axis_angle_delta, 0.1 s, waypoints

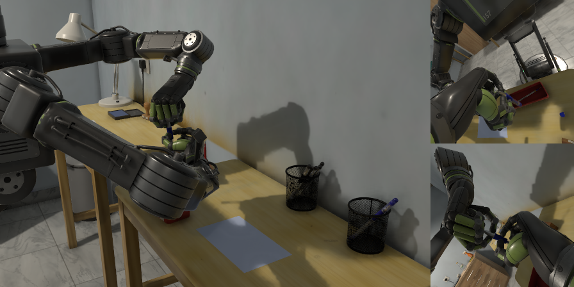R 398 -44 198, -40 91 14, 92 39 8, 2, tips 19 33 107, 20 55 108, 6 45 63, -10 43 56, -22 42 51. L 393 -55 216, 2 -4 -100, 96 28 0, 1, tips 18 -34 106, 20 -55 108, 6 -45 63, -10 -42 56, -22 -42 51. Base. Camera -32 -1092 564, 45 83 -33, 88 -48 -2

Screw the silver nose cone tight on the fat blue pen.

right position: 0.1 -0.1 0.0; rotation: 0.87 0.23 0.43 0.3; gripper: 0.0; thumb: 0.1 0.8 -0.4; index: 0.1 -0.9 -0.6; middle: 0.0 0.0 0.0; ring: 0.0 0.0 0.0; little: 0.0 0.0 0.0
left position: 0.0 -0.1 0.2; rotation: 0.58 -0.45 0.68 1.3; gripper: 0.0; thumb: 0.0 0.1 0.0; index: 0.0 -0.1 0.0; middle: 0.0 0.0 0.0; ring: 0.1 0.1 0.1; little: 0.0 0.0 0.0
base: 0.0 0.0 0.0
